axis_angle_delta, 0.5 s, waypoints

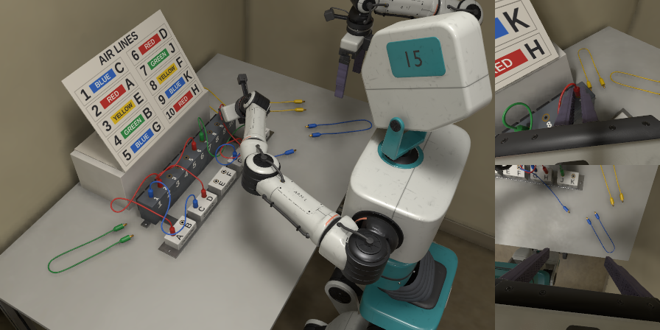R 306 -316 304, 0 0 -100, 0 -100 0, 128. L 668 -203 110, 66 -36 -66, -49 -87 0, 14. Base. Camera -19 857 1173, 34 -60 -72, -87 -50 1

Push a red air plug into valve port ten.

right position: 0.1 0.0 0.0
left position: -0.1 0.0 -1.9; rotation: -0.17 0.98 -0.14 1.0; gripper: 0.0
base: -0.1 0.0 0.0
